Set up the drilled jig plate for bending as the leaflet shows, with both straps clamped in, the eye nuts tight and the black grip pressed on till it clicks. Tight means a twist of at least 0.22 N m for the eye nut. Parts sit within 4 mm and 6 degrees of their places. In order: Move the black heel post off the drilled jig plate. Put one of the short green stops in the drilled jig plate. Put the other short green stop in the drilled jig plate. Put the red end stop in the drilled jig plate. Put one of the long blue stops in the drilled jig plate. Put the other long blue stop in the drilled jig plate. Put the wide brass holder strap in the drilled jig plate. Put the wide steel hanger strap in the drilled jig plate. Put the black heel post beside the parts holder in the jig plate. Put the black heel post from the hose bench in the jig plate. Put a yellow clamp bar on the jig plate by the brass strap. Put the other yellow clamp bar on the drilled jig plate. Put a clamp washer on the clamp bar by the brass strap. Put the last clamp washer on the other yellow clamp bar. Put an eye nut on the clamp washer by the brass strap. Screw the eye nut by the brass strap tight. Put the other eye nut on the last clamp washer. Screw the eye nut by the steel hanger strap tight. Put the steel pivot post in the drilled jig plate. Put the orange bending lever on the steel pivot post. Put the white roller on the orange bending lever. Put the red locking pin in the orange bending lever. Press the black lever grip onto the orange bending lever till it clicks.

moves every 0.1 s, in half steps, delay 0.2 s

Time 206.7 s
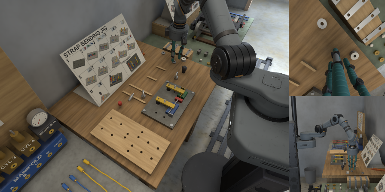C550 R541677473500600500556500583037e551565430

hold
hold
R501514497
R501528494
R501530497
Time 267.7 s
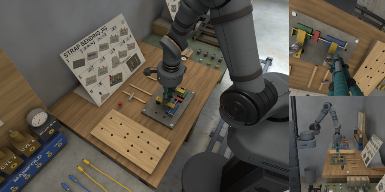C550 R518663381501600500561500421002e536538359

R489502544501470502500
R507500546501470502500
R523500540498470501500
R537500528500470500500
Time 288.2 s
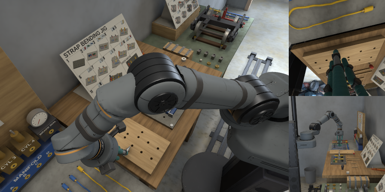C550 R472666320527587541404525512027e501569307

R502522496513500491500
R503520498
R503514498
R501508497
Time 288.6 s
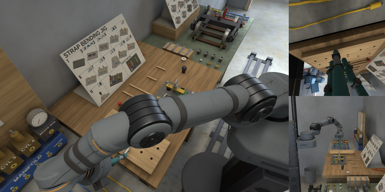C550 R472670320532582548405529515027e498583303

hold
R500502500
hold
hold
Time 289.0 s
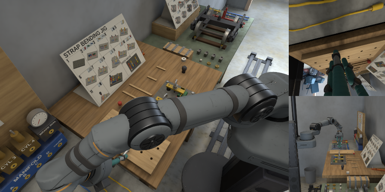C550 R472671319532582548405529514027e498584303

R503514505500498500500
R506528513500496500500
R507528514
R506522513500498500500
R505518511
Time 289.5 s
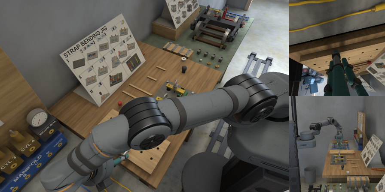C550 R473675322531582548405529513027e498584303

R506516508
R503510505
hold
hold
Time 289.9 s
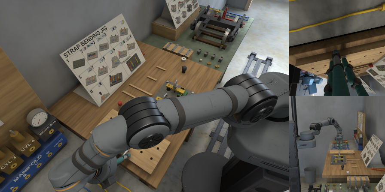C550 R475679323531582549405529512027e497585304

R500502500500500500490
R501502502500500500482
hold
R500502500
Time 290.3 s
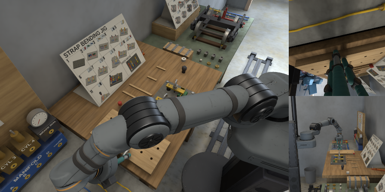C550 R475678324531582549405529512022e497584304

hold
hold
hold
hold
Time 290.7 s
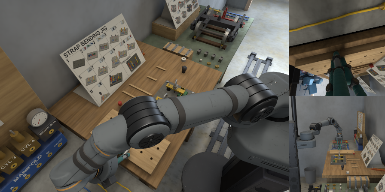C550 R475678324531582549405529512017e497584304

R497482499
R498462501
R501448502500504500500
R505446504501508502500
R511458509506524508500
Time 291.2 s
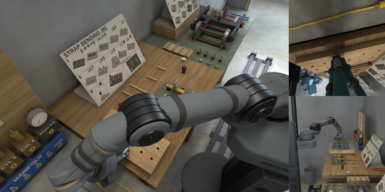C550 R474671324531582548405528513017e498579305

R518474519512542514500
R525486526515558519500
R529490531518568522500
R530492533522572521500
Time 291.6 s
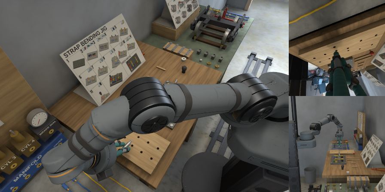C550 R478665327536582544411516542017e499572309

R530492533524574520500
R532494532525574519500e502492528
R532494532529574517500
R532492532530572516500
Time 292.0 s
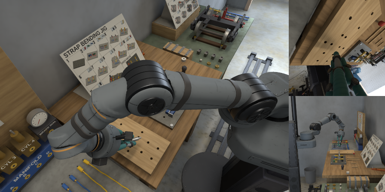C550 R484663334544582536441496581017e499568316

R530492533532572514500
R530492533534572511500
R530492533536572509500
R530492533537570508500
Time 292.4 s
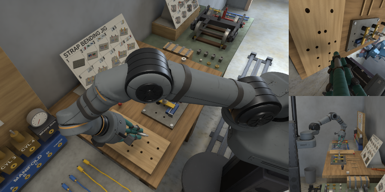C550 R492661342554580527502467594017e499567323

R530492533538570505500
R530494533539568504500
R530494533543568502500
R532492532544566501500
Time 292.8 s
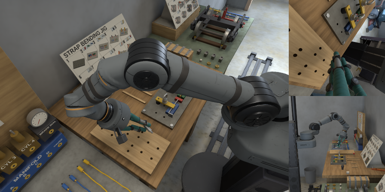C550 R498660348561577519545447572017e499567331

R530492533546566500500
R530492533548566496500e504514534
R531492534550564495500e501520533
R530492533551562494500e503516532
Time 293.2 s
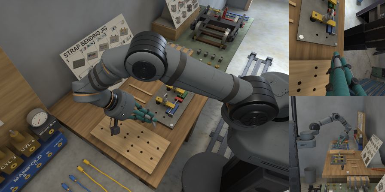C550 R505658357569571510571430511017e500569339

R530492533550560492500e502518535
R532492532552558491500
R529492531554556490500
R527494528550550488500
